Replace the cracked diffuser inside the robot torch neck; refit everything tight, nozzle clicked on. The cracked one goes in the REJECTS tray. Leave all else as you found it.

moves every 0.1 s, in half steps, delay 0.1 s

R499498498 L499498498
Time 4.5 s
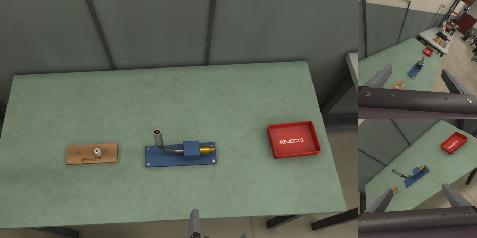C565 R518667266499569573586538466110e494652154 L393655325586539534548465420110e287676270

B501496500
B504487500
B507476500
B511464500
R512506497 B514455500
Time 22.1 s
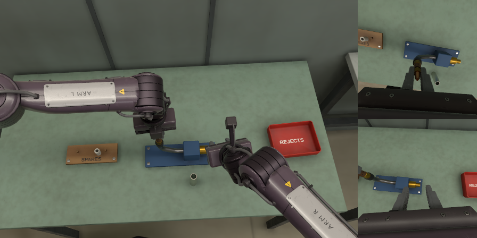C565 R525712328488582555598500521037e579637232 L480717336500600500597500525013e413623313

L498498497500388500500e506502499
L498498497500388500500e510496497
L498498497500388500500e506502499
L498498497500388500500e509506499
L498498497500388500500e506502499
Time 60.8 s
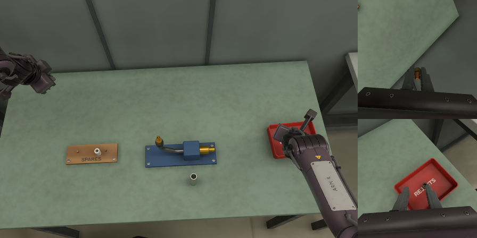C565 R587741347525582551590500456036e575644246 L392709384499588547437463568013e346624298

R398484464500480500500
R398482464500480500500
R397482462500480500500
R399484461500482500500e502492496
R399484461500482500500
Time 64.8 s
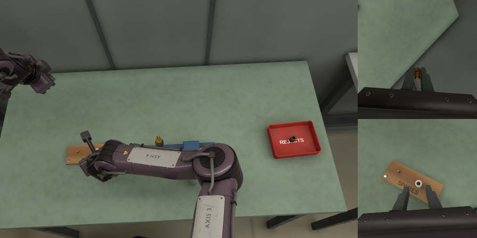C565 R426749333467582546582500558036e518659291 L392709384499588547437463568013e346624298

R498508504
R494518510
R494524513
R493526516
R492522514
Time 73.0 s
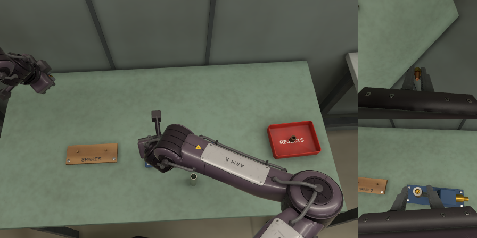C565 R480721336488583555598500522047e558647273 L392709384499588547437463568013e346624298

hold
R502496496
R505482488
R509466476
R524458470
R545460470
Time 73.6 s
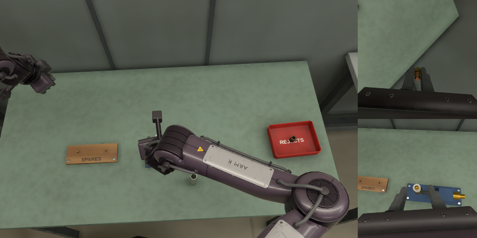C565 R481716333487583555598501522047e559645272 L392709384499588547437463568013e346624298

R572476477
R596494486 L506498494
R606500492 L521498488497498499500
R606502492e543488406 L540496477495494499500
R603502491 L563498461490490499500
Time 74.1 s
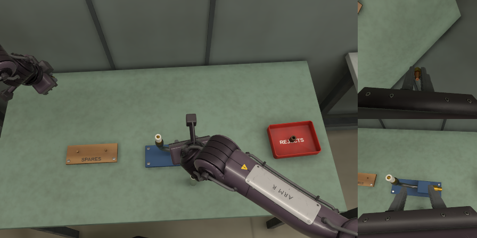C565 R504712329488583555598500522047e573642252 L395709382499589546436465568013e346624298

R595500494502500499500 L582500450487488498500
R575502494 L592498447485488497500
R551502496 L594498446485488497500e568490537
R526500497 L595498445486488496500e571492535
L594498446486486496500e573494532
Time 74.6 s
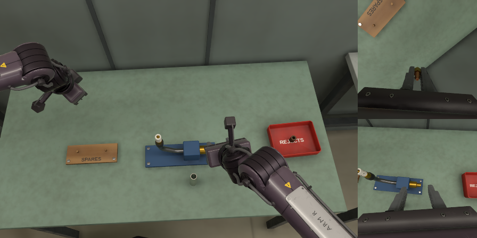C565 R525712328488582555598500522047e579640232 L419709369497594534427474564013e360622307

L593500444484486496500
L594500443484488496500e583492524
L594498443486488496500e590474515
L595496445486488496500e593474509
L594496443484488496500e590482504
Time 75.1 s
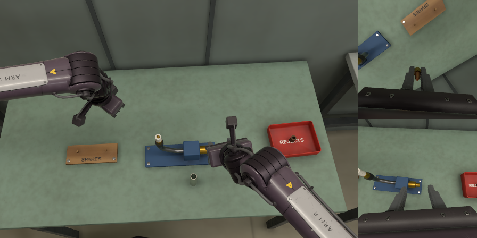C565 R526712328488582555598500522047e579640231 L447709354497598520419486557013e381618313

L594496446485486495500e588490500
L594498446486486496500e584502498
L591500445486488496500e583514496
L579504452488490495500
L561510462489492497500
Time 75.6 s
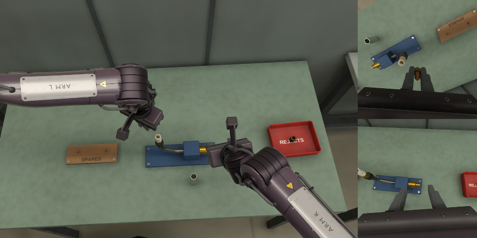C565 R526713328488582555598500522047e579640231 L473709339498600506412496547013e405617313

L535522477492492498500
L514528488495494496500
L501518495
L496504498500500500500
hold
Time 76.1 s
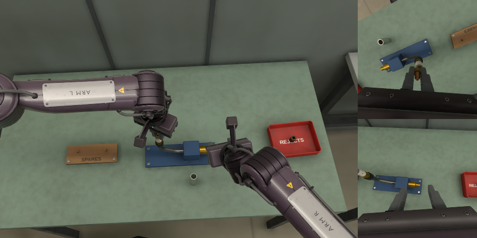C565 R526712328488582555598500522047e579640231 L481714335500600500410500543013e413622313

hold
hold
hold
R496498500 L494498501
R493498500 L491500501
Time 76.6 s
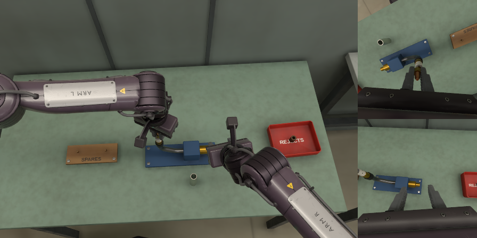C565 R526712328488582555598500522047e579640231 L481714335500600500410500543013e413622313

hold
hold
hold
L498500497
L496502498
L496504498
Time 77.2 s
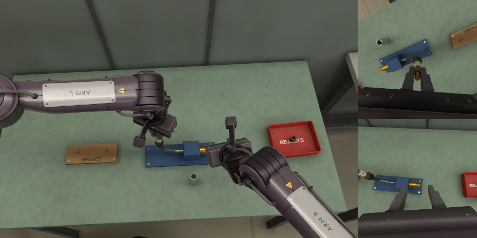C565 R525712328488582555598500522047e579640232 L480715335500600500410500543013e413622313

L496506498
L497506499
L497506499
hold
L498502497
hold
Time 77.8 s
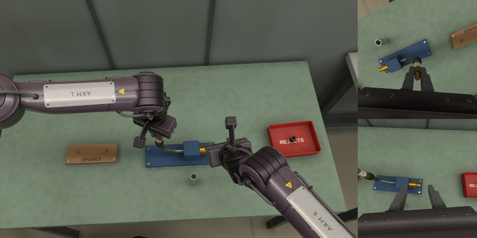C565 R525712328488582555598500522047e579640232 L480716335500600500410500543013e413623313

hold
L498502497500548500500e509488495
L497502499500598500500
L499502498500612500500e516472488
L499502498500612500500
L498502497500614500500
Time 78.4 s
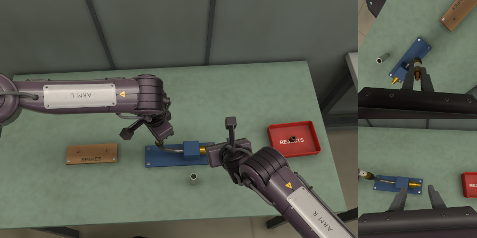C565 R525712328488582555598500522047e579640232 L480716335500600500448500585013e414619312

L498502497499616498500e517470486
L498502497500614500500
L498502497500612500500
L498502497500614500500e513490490
L498502497500614500500e505500497
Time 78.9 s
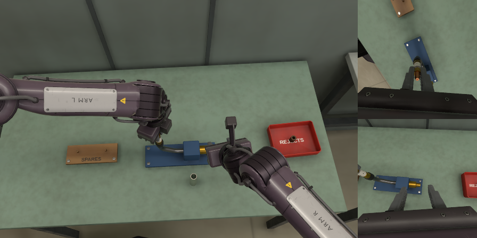C565 R525712328488582555598500522047e579640232 L480716336500600500552500586013e418610308

L498502497500614500500e505508501
L498502497500612500500e505506501
L498502497500612500500e505506501
L498502497500614500500e505508501
L498502497500614500500e504506500
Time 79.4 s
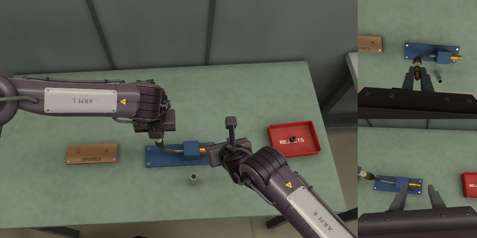C565 R525712328488582555598500522047e579640232 L480716336500600500600500493013e418610308

L498502497500612500500e506504499
L496502498500612500500e506502499
L496502498500614500500e506502499
L496500498500614500500e507506500
L496500498500612500500e505506501
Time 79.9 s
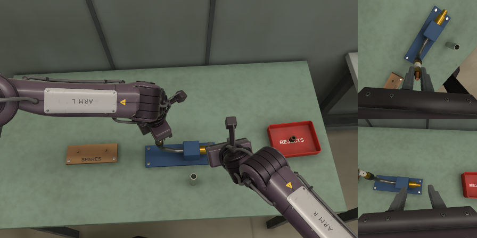C565 R525712328488582555598500522047e579640232 L480716336500600500540500408013e418609307

L496500498500612500500e505506501
L496500498500612500500e506504499
L496498498500612500500e506504499
L496498498500606500510e505506501
L496498498500564500500
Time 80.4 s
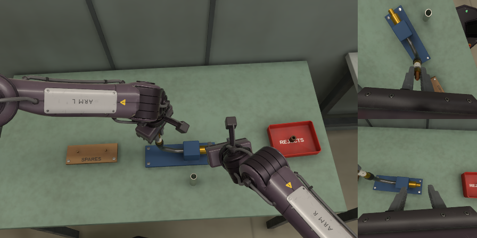C565 R525712328488582555598500522047e579640232 L480716335500600500437500422013e418609307

L496498498500522500500
hold
hold
hold
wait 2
L497498499500450500500
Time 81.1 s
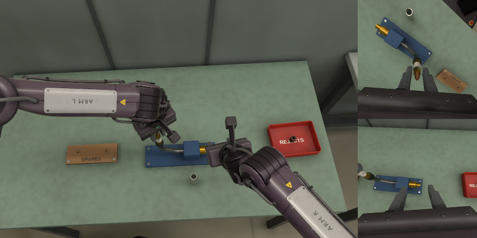C565 R525712328488582555598500522047e579640232 L480716335500600500417500444023e418609307

L497498499500402500500
L497500499500388500500
L496500498500388500500
L498498497500388500500
L498498497500388500500
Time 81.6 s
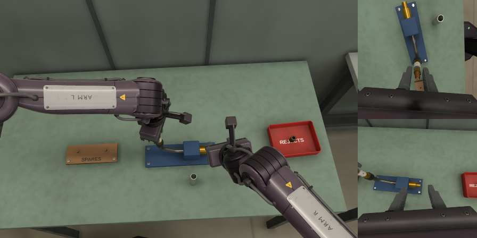C565 R525712328488582555598500522047e579640232 L480716335500600500483500401023e415616311

L498500497501388502500
L497500499501388502500e499526505
L496498498500388500500e499514503
L496498498500388500500e504504500
L498498497500388500500e506502499
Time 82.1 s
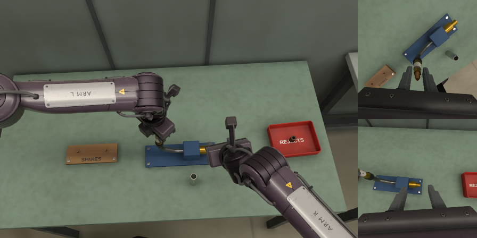C565 R525712328488582555598500522047e579640232 L480716336500600500580500440023e413623313

L498498497500388500500e506502499
L498500497500388500500e508500498
L497500499501386502500e506502499
L497498499501388502500e506504499
L496498498500388500500e504504500
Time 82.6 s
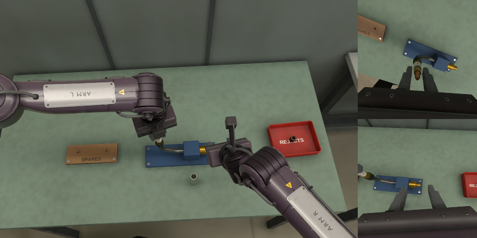C565 R525712328488582555598500522047e579640232 L480716335500600500590500543023e413622313

L498498497500388500500e504504500
L498498497500386500500e506502499
L496500498500386500500e506502499
L497498499500388500500e506502499
L497498499500388500500e506502499
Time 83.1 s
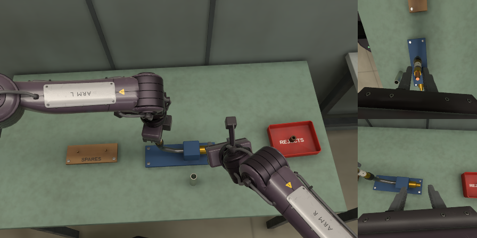C565 R525712328488582555598500522047e579640232 L480716335500600500504500600023e413623313

L498498497500388500477e504506500
L498500497500388500500e504504500
L496500498500394500500e504504500
L496498498500436500500
L496498498500478500500
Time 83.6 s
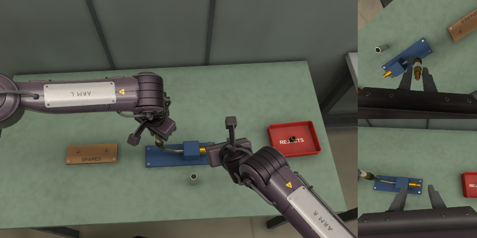C565 R525712328488582555598500522047e579640232 L480716335500600500414500551014e413623313

hold
hold
hold
hold
L498498497500550500500
L498498497500598500500
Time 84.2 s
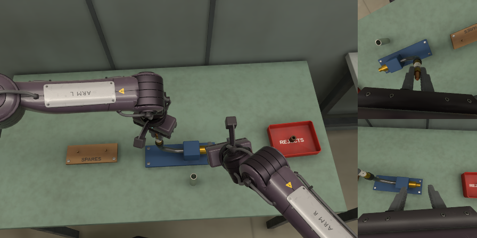C565 R525712328488582555598500522047e579640232 L480716335500600500410500543013e413623314

L498498497500612500500e515472489
L498498497500612500500
L498498497500612500500
L498498497500612500500e517472486
L498498497499612498500
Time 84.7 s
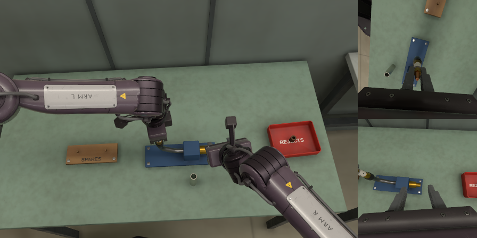C565 R525712328488582555598500522047e579640232 L480716335500600500490500599013e415616311

L498498497499614498500e520470482
L498498497500614500500e515480487
L498498497500612500500e509496495
L498498497500612500500e504502500
L498498497500612500500e504504500
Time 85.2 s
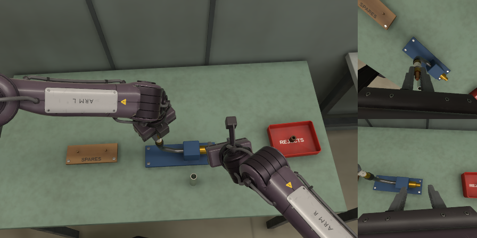C565 R525712328488582555598500522047e579640232 L480716336500600500584500555013e418610308

L498498497500612500500e504504500
L498498497500612500500e504504500
L496498498498612501500e504504500
L496498498500612500500e507506500
L496498498500612500500e503506501
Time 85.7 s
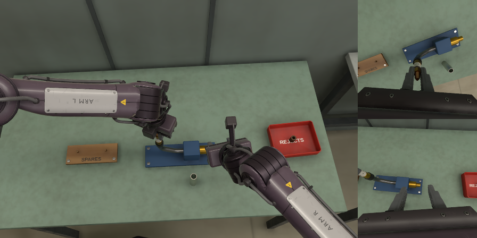C565 R525712328488582555598500522047e579640232 L480716336500600500587500452013e418609307

L496498498498612501500e503506501
L496498498500614500500e505506501
L496498498500612500500e506502499
L496498498500612500500e511504498
L496498498500614500500e506502499
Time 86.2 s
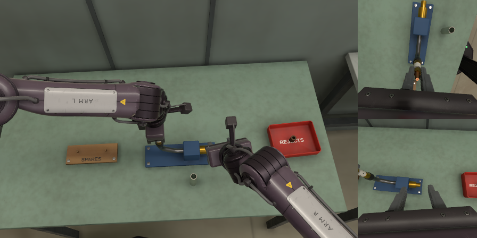C565 R525712328488582555598500522047e579640232 L480716335500600500498500400013e418609308

L496498498500612500500e506502499
L496498498500604500510
L496498498500564500500e513498495
L496498498500522500500
hold
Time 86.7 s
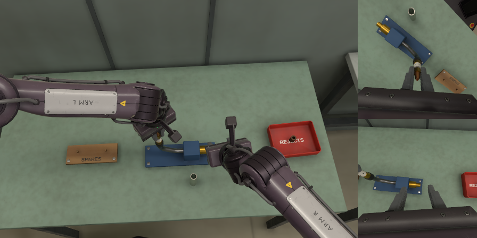C565 R525712328488582555598500522047e579640232 L480717335500600500418500442013e419608307

hold
hold
hold
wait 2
L497498499500452500500
L496498498500402500500
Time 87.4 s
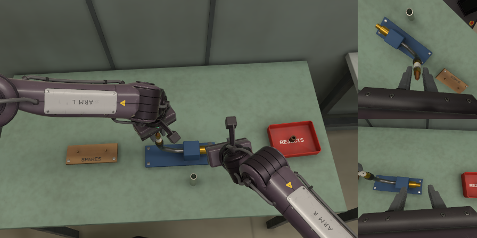C565 R525712328488582555598500522047e579640232 L480716335500600500417500443023e419608307

L496500498500388500500
L497500499500388500500
L499498498500388500500
L498498497500388500500
L498500497500388500500
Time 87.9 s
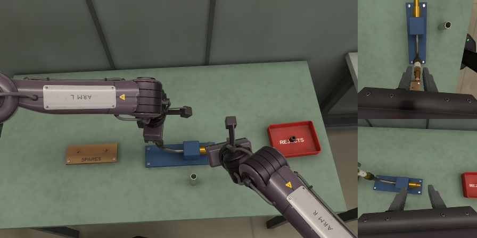C565 R525712328488582555598500522047e579640232 L480716336500600500506500400023e415617311

L496500498500388500500
L497498499501388502500e502520503
L497498499501388502500e509508499
L498498497500388500500e506502499
L498498497500388500500e503498498
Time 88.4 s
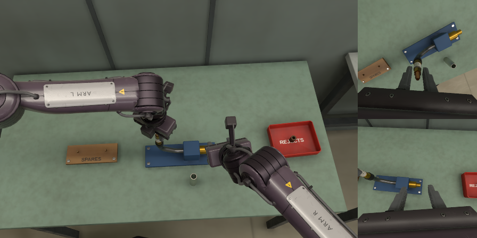C565 R525712328488582555598500522047e579640232 L480716336500600500591500458023e413623313

L498498497500388500500e504504500
L498498497500388500500e506502499
L496500498500386500500e506502499
L497498499500388500500e506502499
L496498498500388500500e506502499
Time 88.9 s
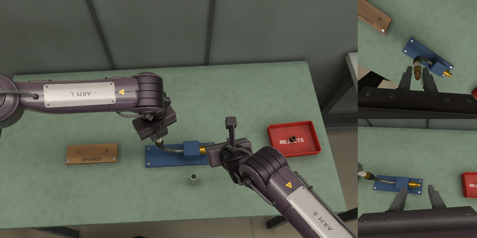C565 R525712328488582555598500522047e579640232 L480716335500600500579500562023e413623313

L496498498500388500500e508498498
L496500498500386500500e504504500
L499498498500388500500e509506499
L498498497500388500500e506502499
L496498498500388500477e504504500
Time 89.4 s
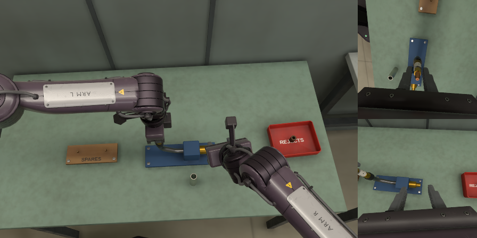C565 R525712328488582555598500522047e579640232 L480716335500600500482500598023e413623313

L496500498500386500500e506502499
L496500498500394500500
L497498499500436500500
hold
hold
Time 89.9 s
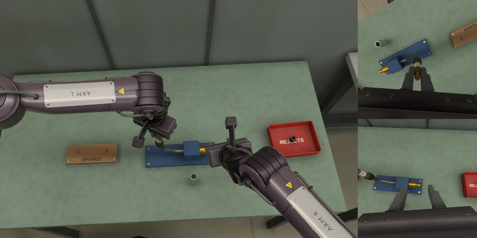C565 R525712328488582555598500522047e579640232 L480716335500600500410500544013e412624314

L497498499500500500500
hold
hold
L499498498500548500500e510484494
L499498498500596500500
L499498498500612500500
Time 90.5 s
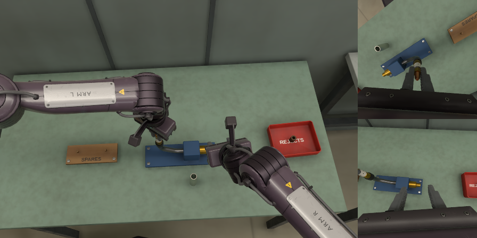C565 R525712328488582555598500522047e579640232 L480716335500600500424500565013e413623313

L499498498500614500500e514470488
L499498498500614500500
L499498498500612500500
L498498497499612498500e516468484
L498498497499612498500
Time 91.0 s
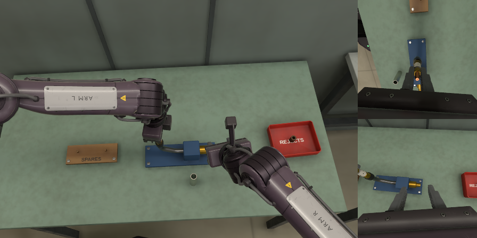C565 R525712328488582555598500522047e579640232 L480717336500600500522500598013e416615310

L498498497500612500500e515480487
L498498497500612500500e509496495
L498498497500612500500e504504500
L498498497500612500500e504504500
L498498497500614500500e504504500
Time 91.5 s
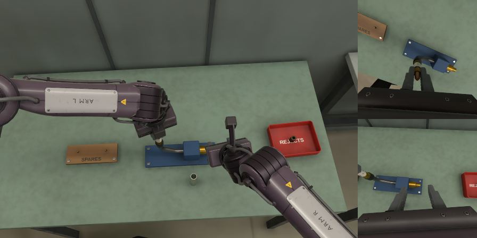C565 R525712328488582555598500522047e579640232 L480717336500600500597500526013e418610308

L498498497500614500500e504504500
L497498495500612500500e504504500
L497498495500612500500e505506501
L495498496500612500500e504506502
L495498496500612500500e505506501
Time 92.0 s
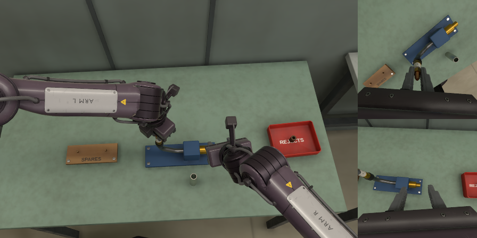C565 R525712328488582555598500522047e579640232 L480717336500600500567500426013e418610308

L495498496500612500500e507506500
L496498498498612501500e510502497
L496498498500614500500e510502497
L496498498500612500500e506504499
L496498498500612500500e505506501
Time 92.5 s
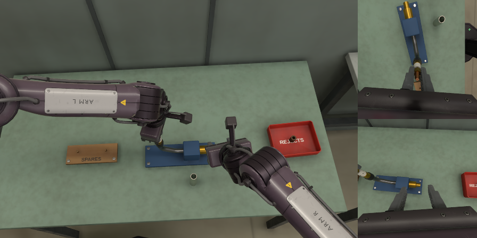C565 R525712328488582555598500522047e579640232 L480717335500600500465500406013e418609307

L496498498500604500510
L496498498500564500500
L496498498500522500500
hold
hold
